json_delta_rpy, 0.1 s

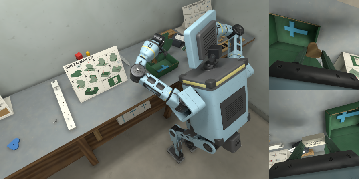R 477 -210 174, 41 0 -91, 0 100 0, 68. L 527 108 157, 11 0 -99, 0 100 0, 49. Base. Camera -219 819 1053, 51 -36 -78, -57 -82 0

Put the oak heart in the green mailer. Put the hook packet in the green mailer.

{"right": {"grip": 0.53}, "left": {"position": {"x": 7.9, "y": -14.2, "z": -11.0}, "rotation": {"roll": -0.2, "pitch": 0.7, "yaw": -0.5}, "grip": 0.36}}
